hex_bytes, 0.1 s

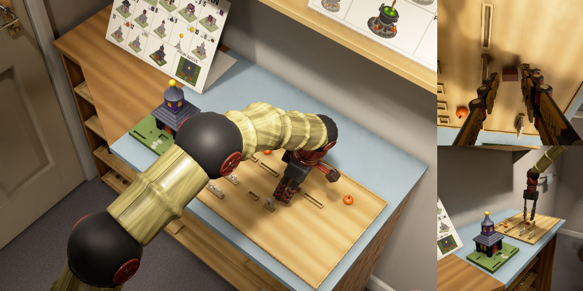R 173 1245 805, -16 98 11, -50 1 -86, 35. Base. Camera 1305, 0 80 61, 100 0 0

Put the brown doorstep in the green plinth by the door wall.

8037FF820800800800BC2800800800
